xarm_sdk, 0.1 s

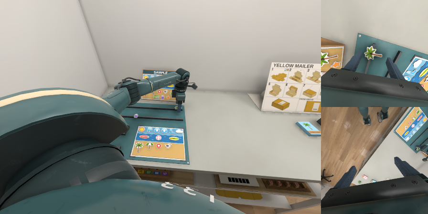R 408 -85 505, 0 0 -100, 0 100 0, 110. L 566 379 45, -1 -1 -100, -72 -70 1, 71. Base. Head 45 42. Camera 89 59 547, 52 52 -67, 71 -71 0
right.set_servo_cartesian([407.7, -85.2, 504.6, -180.0, 0.0, 180.0])
right.set_gripper_position(850)
left.set_servo_cartesian([565.9, 379.5, 44.8, 179.5, 0.0, -45.9])
left.set_gripper_position(545)
base.move(0.0, 0.0, 0.0)
head.move(45.0, 42.1)

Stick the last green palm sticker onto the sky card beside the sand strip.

right.set_servo_cartesian([407.5, -85.2, 504.6, -180.0, 0.0, 180.0])
left.set_servo_cartesian([567.8, 381.3, 45.3, 180.0, 0.0, -44.0])
